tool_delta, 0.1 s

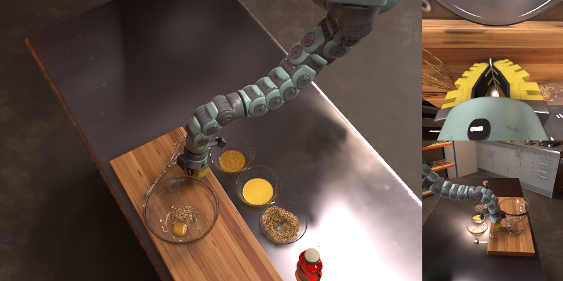R -144 1585 938, -16 98 -13, 63 0 -77, 0. Camera 1635, -5 83 55, 100 6 0

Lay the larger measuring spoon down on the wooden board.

R500500500500500500512
